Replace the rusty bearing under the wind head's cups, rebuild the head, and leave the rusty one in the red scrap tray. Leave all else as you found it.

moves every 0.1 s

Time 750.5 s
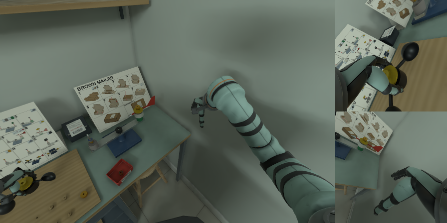C544 R530598344499600499484501599081t513490603i518589604m503590605e585601296 L360650301500600500520500402046t512491605i521434605m506433605e363565216

L523477520
L523477520
L522477519t503470493i497514497m499515496
L522477519
L523477519
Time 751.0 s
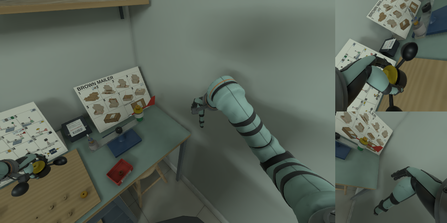C544 R530598344500600499484501599081t513490603i518589604m503590605e585601296 L371639310500600500520500402046t513491605i520434605m505432605e363566221

L523477519
L522477519
L522477520
L522477520
L523478519
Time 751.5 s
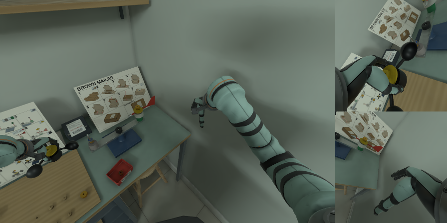C544 R530598344500600499484501599081t513490603i518589604m503590605e585601295 L384627323500600500520500402046t514491605i520433605m505432605e364567230

L523478519500500500500
L523478520
L523479520
L524481521t501471494i499515498
L525484522
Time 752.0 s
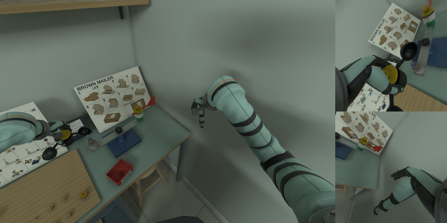C544 R530598344500600499484501599081t513490603i518589604m503590605e585601295 L397617334500600500520500402046t513491605i520433605m505432605e367570243

L525488522
L525493522
L522499519
L516507513
L510511507
